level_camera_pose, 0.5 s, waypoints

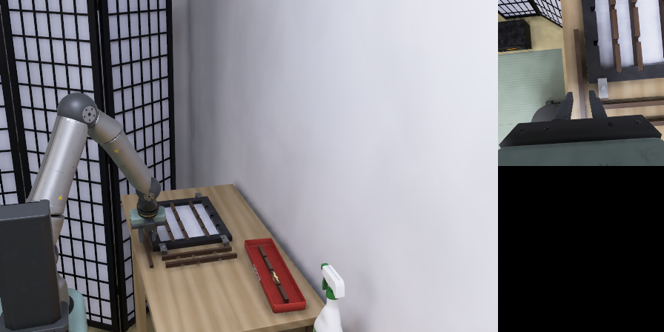R -316 869 1574, -10 94 32, 95 0 31, 30. Camera 938, 1 36 93, 100 -3 0
R421717644490594532595500531030

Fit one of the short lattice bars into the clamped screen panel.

R421731643489594533595500531030
